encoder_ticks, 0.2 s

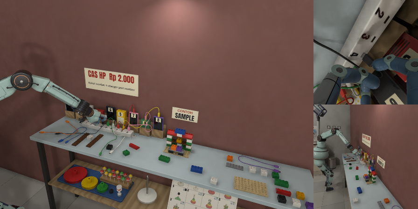R joints 57 55 71 70 35 -99, 487 -567 66, 66 -16 -74, 73 -12 68, 21, tips 0 14 115, 18 10 133, -18 11 133. Torso joints 282. Base. Camera -866 -1158 829, 91 13 -39, 15 -99 4
2691,2676,2855,2842,2442,921,21,0,14,115,18,10,133,-18,11,133,282,0,0,2048

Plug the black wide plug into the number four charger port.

2691,2677,2854,2842,2442,921,26,0,22,106,18,11,133,-18,11,133,282,0,0,2048
